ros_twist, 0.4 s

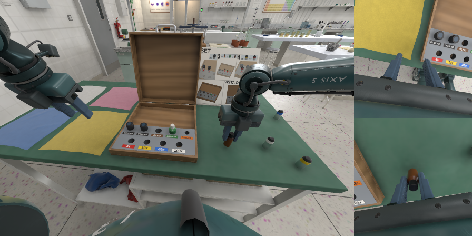R 407 -151 861, 0 0 -100, 2 -100 0, 24. L 354 315 974, 30 1 -96, 0 -100 -1, 45. Base. Head 6 40. Camera 114 8 1181, 76 8 -64, 10 -100 0

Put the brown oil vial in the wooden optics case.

right_twist: {linear: {x: 0.015, y: 0.096, z: 0.111}, angular: {x: 0.00, y: -0.01, z: 0.00}}
right_gripper: {position: 0.020}
left_twist: {linear: {x: 0.000, y: 0.000, z: 0.000}, angular: {x: 0.00, y: 0.00, z: 0.00}}
left_gripper: {position: 0.045}
cmd_vel: {linear: {x: 0.000, y: 0.000}, angular: {z: 0.000}}
head: {pan: 0.00, tilt: 0.00}
